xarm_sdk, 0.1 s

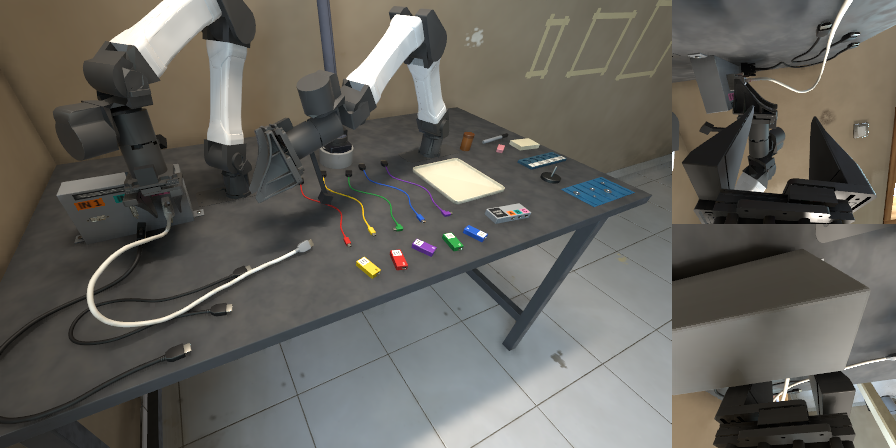R 172 -453 62, 18 2 -98, -1 100 2, 41. L 267 -285 116, 9 -94 -32, 95 -2 32, 75. Camera 772 -369 437, -70 34 -62, 42 91 3
right.set_servo_cartesian([172.5, -453.1, 61.5, 178.9, 10.3, -179.9])
right.set_gripper_position(465)
left.set_servo_cartesian([266.6, -285.0, 116.4, 135.1, 63.2, 47.0])
left.set_gripper_position(850)

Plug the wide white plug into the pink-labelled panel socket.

right.set_servo_cartesian([178.4, -453.7, 85.4, 178.9, 10.4, -179.9])
left.set_servo_cartesian([266.2, -268.7, 122.7, 135.6, 63.2, 47.7])
left.set_gripper_position(849)
